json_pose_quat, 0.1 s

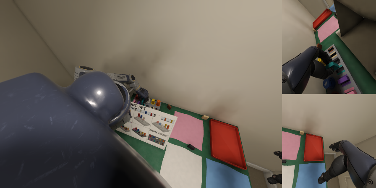R 461 -239 377, 0 0 -100, 100 0 0, 96, tips 15 -12 123, 21 106 124, 4 106 125, -13 107 122, -28 104 102. L 377 411 114, 2 1 -100, -50 87 0, 9, tips 15 -34 124, 24 -58 126, 6 -58 125, -10 -42 56, -22 -42 51. Base. Head 52 52. Camera 79 60 803, 38 48 -79, 79 -62 0
{"right": {"position": [0.461, -0.239, 0.377], "rotation": [0.001, -0.707, -0.707, 0.001], "gripper": 0.096, "thumb": [0.015, -0.012, 0.123], "index": [0.021, 0.106, 0.124], "middle": [0.004, 0.106, 0.125], "ring": [-0.013, 0.107, 0.122], "little": [-0.028, 0.104, 0.102]}, "left": {"position": [0.377, 0.411, 0.114], "rotation": [0.010, -0.260, 0.966, 0.002], "gripper": 0.009, "thumb": [0.015, -0.034, 0.124], "index": [0.024, -0.058, 0.126], "middle": [0.006, -0.058, 0.125], "ring": [-0.010, -0.042, 0.056], "little": [-0.022, -0.042, 0.051]}, "base": [0.000, 0.000, 0.000], "head": [0.906, 0.909]}

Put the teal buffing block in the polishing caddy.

{"left": {"position": [0.376, 0.411, 0.107], "gripper": 0.000, "thumb": [0.017, -0.048, 0.120], "index": [0.023, -0.051, 0.123], "middle": [0.005, -0.052, 0.122], "little": [-0.021, -0.041, 0.052]}}
